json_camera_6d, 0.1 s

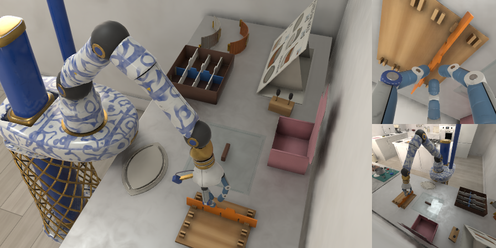R 86 227 1161, 22 79 57, 37 -60 71, 17, tips 0 -16 147, 14 8 147, -14 8 147. Base. Camera 1064, -1 -71 -71
{"arm": {"position": [0.086, 0.227, 1.161], "rotation": [-0.903, -0.053, 0.426, 0.369, -0.605, 0.706], "gripper": 0.017, "thumb": [0.000, -0.016, 0.147], "index": [0.014, 0.008, 0.147], "middle": [-0.014, 0.008, 0.147]}, "base": [0.000, 0.000, 0.000]}

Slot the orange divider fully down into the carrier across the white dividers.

{"arm": {"position": [0.086, 0.238, 1.172], "rotation": [-0.903, -0.053, 0.426, 0.368, -0.605, 0.706], "gripper": 0.016, "thumb": [0.000, -0.016, 0.146], "index": [0.014, 0.008, 0.146], "middle": [-0.014, 0.008, 0.147]}, "base": [0.000, 0.000, 0.000]}
